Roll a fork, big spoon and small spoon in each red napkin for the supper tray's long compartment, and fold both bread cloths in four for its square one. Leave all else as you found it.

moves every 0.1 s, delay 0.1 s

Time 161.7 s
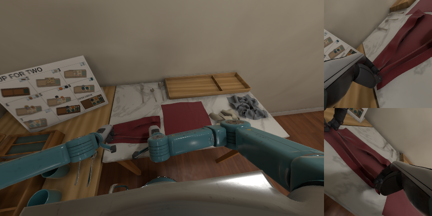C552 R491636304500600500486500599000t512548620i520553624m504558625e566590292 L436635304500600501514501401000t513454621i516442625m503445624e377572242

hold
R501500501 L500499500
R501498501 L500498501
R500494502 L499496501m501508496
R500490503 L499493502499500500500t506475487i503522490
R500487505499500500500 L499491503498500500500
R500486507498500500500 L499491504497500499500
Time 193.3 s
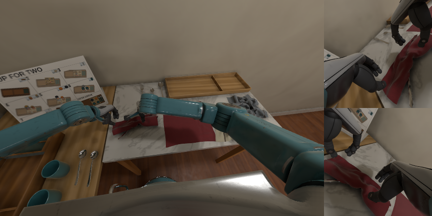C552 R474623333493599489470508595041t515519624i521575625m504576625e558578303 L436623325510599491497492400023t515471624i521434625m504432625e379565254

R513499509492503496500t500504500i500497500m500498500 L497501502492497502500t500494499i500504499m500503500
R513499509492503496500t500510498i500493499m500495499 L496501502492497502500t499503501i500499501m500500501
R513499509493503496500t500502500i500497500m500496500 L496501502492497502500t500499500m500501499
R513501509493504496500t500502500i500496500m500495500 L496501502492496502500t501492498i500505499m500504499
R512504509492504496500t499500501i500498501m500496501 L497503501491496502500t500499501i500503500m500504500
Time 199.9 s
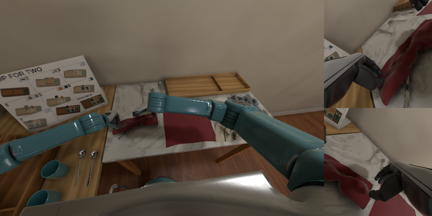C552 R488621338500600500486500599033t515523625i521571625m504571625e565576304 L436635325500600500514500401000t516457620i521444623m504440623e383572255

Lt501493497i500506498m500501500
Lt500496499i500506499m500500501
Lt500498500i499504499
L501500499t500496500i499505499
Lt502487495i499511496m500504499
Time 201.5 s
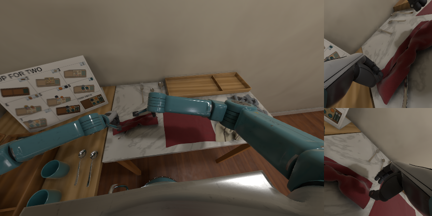C552 R488621338500600500486500599033t515523625i521571625m504571625e565576304 L436635325500600500514500401000t514452621i520447624m504447623e383572255

hold
hold
hold
hold
hold
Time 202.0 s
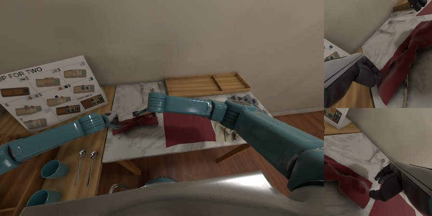C552 R488621338500600500486500599033t515523625i521571625m504571625e565576304 L436635325500600500514500401000t512453621i517446624m504446624e383572255

hold
L500499499
L500497499
L500495500
L500493501
L500492500
L500493500
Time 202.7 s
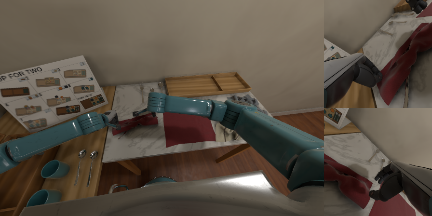C552 R488621338500600500486500599033t515523625i521571625m504571625e565576304 L436632324500600500514500401000t512453621i517446624m504446624e382572255

L500493500
L500493500
hold
hold
hold
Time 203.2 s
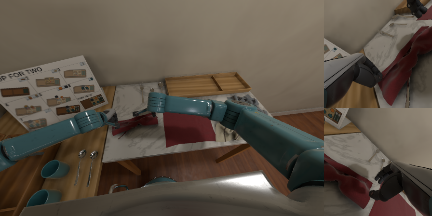C552 R488621338500600500486500599033t515523625i521571625m504571625e565576304 L436630324500600500514500401000t512453621i517446624m504446624e382570255

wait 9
L500496500
L500492499t506478488i502519491m501508496
L500490498i502520491
L500490498t506477487
L500489497
L500489497m500509496
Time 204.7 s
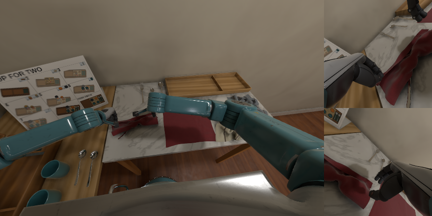C552 R488621338500600500486500599033t515523625i521571625m504571625e565576304 L436626324500600500514500401000t513452621i521449624m505446624e381569255

L500490496i498517491
L501490495
L501490495
L501490495
L501492495i498517491
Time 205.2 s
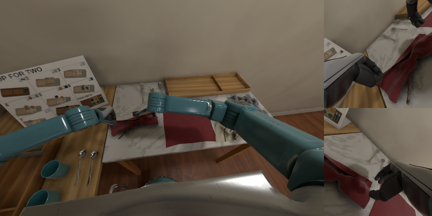C552 R488621338500600500486500599033t515523625i521571625m504571625e565576304 L436620322500600500514500401000t513452620i521450624m504446624e380567254

L501493494
L500496496
hold
hold
hold
hold
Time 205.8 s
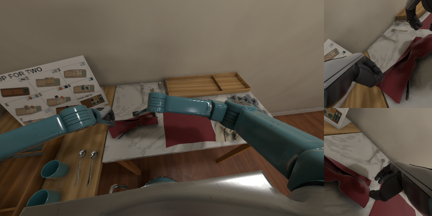C552 R488621338500600500486500599033t515523625i521571625m504571625e565576304 L437617319500600500514500401000t513452620i521450624m504447624e379566253

L502498498
L505495496e500497503
L507494494
L507494494
L508494494
L508495493
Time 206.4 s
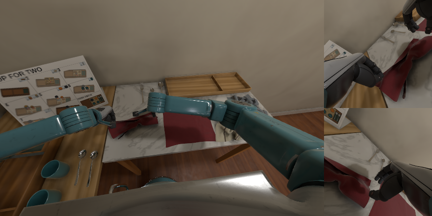C552 R488621338500600500486500599033t515523625i521571625m504571625e565576304 L439615317500600500514500401000t513452620i521450624m504447624e379565255

L508496492
L508498491
L508499491
L508500491
L507501491
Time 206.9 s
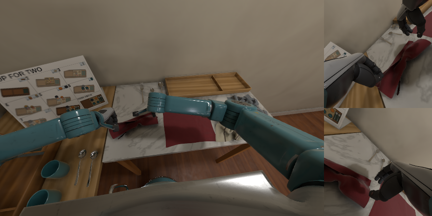C552 R488621338500600500486500599033t515523625i521571625m504571625e565576304 L444613313501600500514500401000t513452620i521450624m504447624e380567256

L506502490
L506503490
L505504491
L503503494
hold
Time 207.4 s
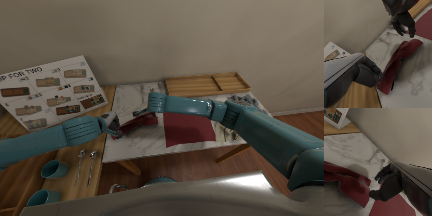C552 R488621338500600500486500599033t515523625i521571625m504571625e565576304 L447614308500600500514500401000t513452620i521450624m504447624e382569256

hold
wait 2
L499500502
L498499504
L496499507
L494498509
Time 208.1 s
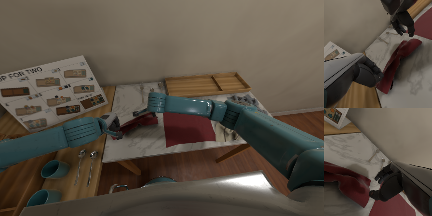C552 R488621338500600500486500599033t515523625i521571625m504571625e565576304 L447615308500600500514500401000t513452620i521450624m504447624e382569256

L493498512
L492498514
L492499515
L492500515
L493500515e499494503
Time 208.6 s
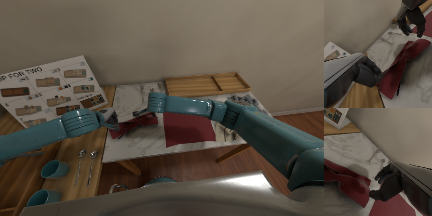C552 R488621338500600500486500599033t515523625i521571625m504571625e565576304 L442614316500600500514500401000t513452620i521450624m504447624e381567256

L493501515
L493502515
L493502515
L493502516
L494503516
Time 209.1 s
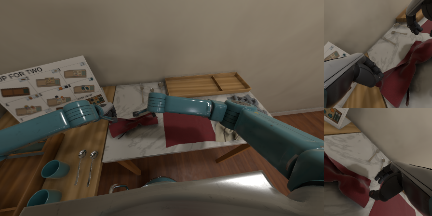C552 R488621338500600500486500599033t515523625i521571625m504571625e565577304 L439615323500600499514499401000t513452620i521450624m504447624e381566257

L494504515
L495505515
L495506515
L496507515
L496507514
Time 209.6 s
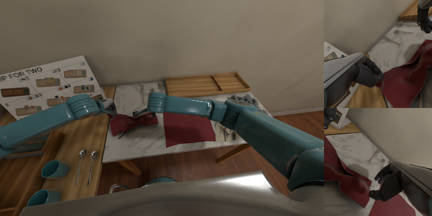C552 R488621338500600500486500599033t515523625i521571625m504571625e565576304 L436617331500600499514499401000t513452620i521450624m504447624e382566260

L496507514
L496506513
L497505512
L497504508
L498502505
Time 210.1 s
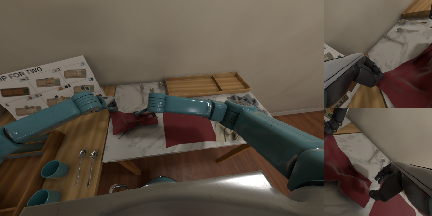C552 R488621338500600500486500599033t515523625i521571625m504571625e565576304 L434621339500600499514499401000t513452620i521450624m504447624e385567262

hold
L500500501
hold
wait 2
R498500501
R496501501500499501500i500499500m500499500 L500500500500501500500
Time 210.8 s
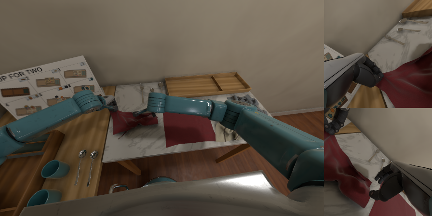C552 R488621338500600500486500599033t515523625i521571625m504571625e565576304 L433621340500600500514500401000t513452620i521450624m504447624e385568263

R491501503500497502500 L500500500500502500500
R487502504500496502500t500502500i500498500m500498500 L499500500501503499500
R484503505500495502500t501505499m500499500 L499500500501504498500
R482504505500494502500t500502500i500498500m500498500 L499500500500505498500
R482504505500494503500t500504500i500498500 L500500500500505498500
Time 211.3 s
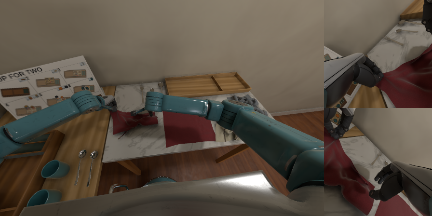C552 R483622340498600500481500598030t515524624i521570625m504569625e562577304 L433621340502600501509500400000t513452620i521450624m504447624e384567261

R482505505500495503500t501508498i500495499m500497499 L500500500500505498500e496495498
R482506504500495503500t500502500i500499500m500499500 L500500499501505498500
R482507503500494503500t500499500i500501500 L499500500501504498500
R484509503500495503500t499500500i500499500 L500500500500504498500
R486511503500496503500t500498500i500500501m500499500 L500500500500503499500
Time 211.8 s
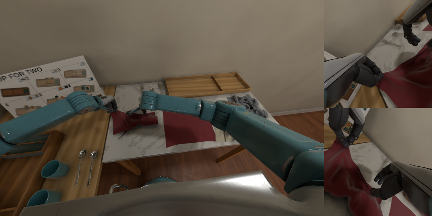C552 R473625342493600499471499596023t515529624i521567625m504567625e556577303 L433621339505600501501501400000t513452620i521450624m504447624e382565260

R489512502501497503500i500499500 L500500500500503499500
R492511501501498502500t500498501
R496508500
R498506500
R499506500
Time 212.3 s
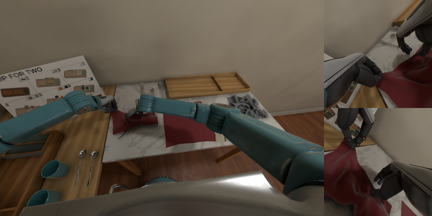C552 R468630343490599499466498594024t515527624i521566625m504567625e553579302 L433621340507600501497501400000t513451620i521450624m504447624e381565259

R500507500e499499501
R500507500
R500505500
R500505499
R500503500
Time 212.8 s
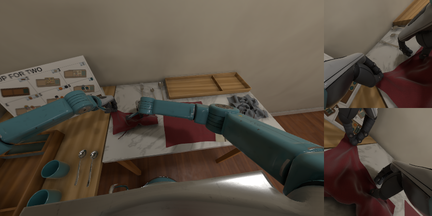C552 R468634343490599499466498594024t515527625i521566625m504567625e552579301 L433621339507600501497501400000t513451620i521450624m504447624e381565259

R500502500
hold
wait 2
Rt500502499
Rt501508498i500496499m500498499
R500500499t500503500i500499500m500498500
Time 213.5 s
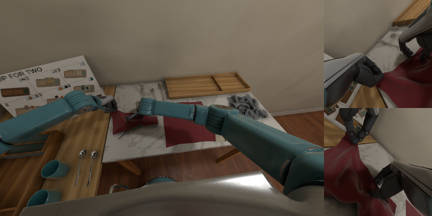C552 R468635343490599499466498594023t515528624i521566625m504566625e552580301 L433621339507600501497501400000t513451620i521450624m504447624e381565259

Rt500503500i500497500m500496500
R500500499t499501501i500498501
R500500499t500503500i500497500m500496500
Rt500503500i500496500m500496500
Rt500504499i500497499m500499500
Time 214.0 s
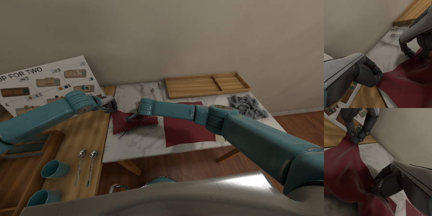C552 R468635342490599499466498594013t515533624i521562625m504561625e552580301 L433621339507600501497501400000t513451620i521450624m504447624e381565259

Rt501514495i500490497m500496498
Rt500501500i500499500m501500500
Rt501508497i500495498m500497499
Rt502515494i499490496m500494498
Rt502520491i499487494m500492497
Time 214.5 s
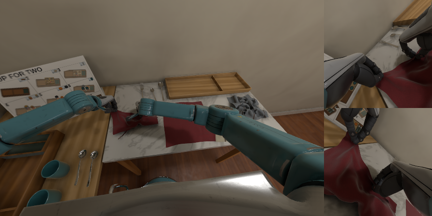C552 R468635342490599499466498594000t516541622i521556624m504558624e552580301 L433621339507600501497501400000t513451620i521450624m504447624e381565259

Rt503521490i499486494m500493497
Rt503523488i499483493m500495498
Rt504524487i499482492m500495498
hold
Rt505525487i501481491m501495498
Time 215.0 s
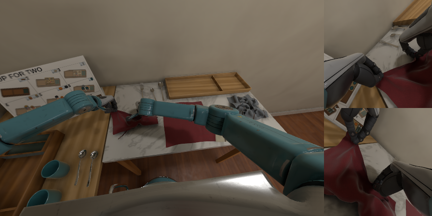C552 R468635342489599499466498594000t514544621i518555624m504552622e552580301 L433621339507600501497501400000t513451620i521450624m504447624e381565259

hold
Rm501494498
Ri498481491
hold
Rm500493497
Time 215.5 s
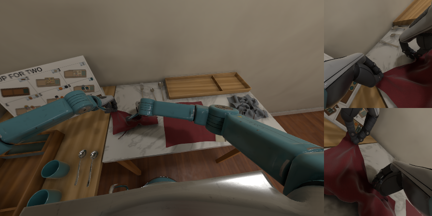C552 R468635342490599499466498594000t516545621i524554624m504553623e552580301 L433621339507600501497501400000t513451620i521450624m504447624e381565259

Rt503524487
R500499499i495482492 L500500499
R500497499 L500499498
R501494499t504525487 L500498497
R501492499i497481491m501493497 L501497496
R500491499i497480490m501492496 L501497495
R500490498 L501497494
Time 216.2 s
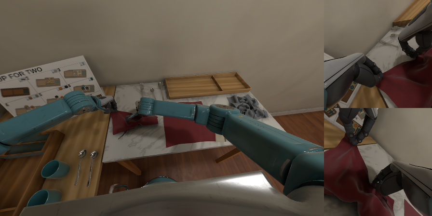C552 R468632342490599499466497594000t515546621i522554625m504552623e553579301 L433620338507600501497501400000t513451620i521450624m504447624e381565259

R501491497t504525487 L501497494
R501491496 L501497494
R501491494m501491496 L501497494
R501492494t504525486 L500498493
R500492494 L500498493
